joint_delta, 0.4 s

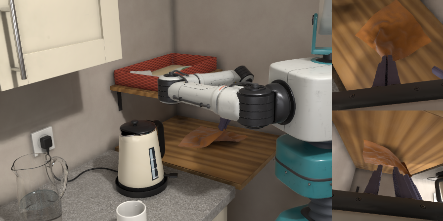R joints 23 20 -23 121 38 -79 -3, 517 -52 119, 57 54 -62, -69 72 0, 29. L joints 88 25 -92 105 -120 86 89, 531 79 108, 46 6 -88, 13 -99 1, 2. Torso joints 407. Base. Camera -736 741 672, 90 -30 -33, -33 -94 -4

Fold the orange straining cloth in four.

R500500500500500499501500 L495565500603505516518502 B500500500
